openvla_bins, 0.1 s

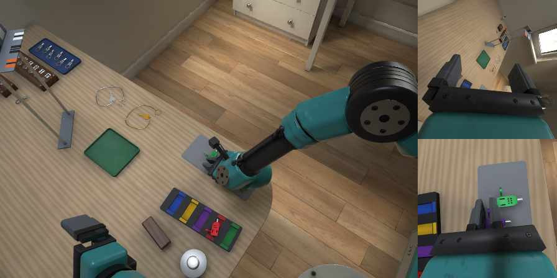R 4 83 929, -61 -5 79, 54 -76 37, 13. L -205 179 444, -73 -18 66, 10 -98 -17, 94. Camera 878, -5 -50 -87

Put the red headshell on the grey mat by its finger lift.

128 127 126 127 128 127 35 128 128 128 128 128 128 255
